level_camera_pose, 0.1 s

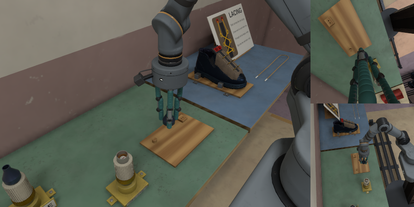R 32 460 558, -1 100 1, 87 1 -49, 38. Camera 620, -1 58 81, 100 2 0
R508615390499600501587501451038

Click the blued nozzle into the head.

R498609379500600500588500452030
